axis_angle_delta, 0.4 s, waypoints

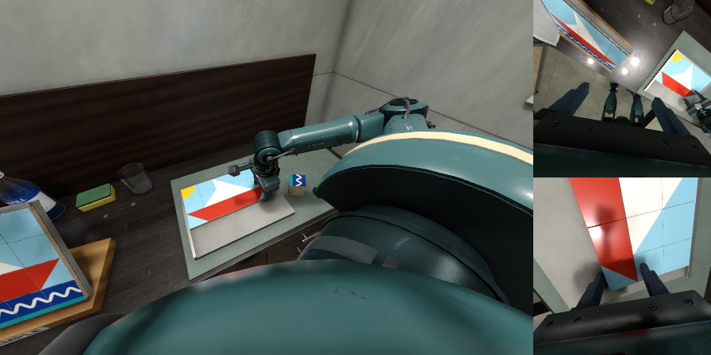R 372 -315 43, 20 -7 -98, 93 -29 21, 61. L 462 122 375, 0 0 -100, 1 -100 0, 110. Base. Head -45 46. Camera 86 -57 500, 49 -49 -72, -70 -71 0

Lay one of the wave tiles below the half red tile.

right position: -2.1 -3.4 3.0; rotation: 0.24 0.14 -0.96 10.4; gripper: 7.2
left position: 0.0 0.0 0.0
base: 0.0 0.0 0.0
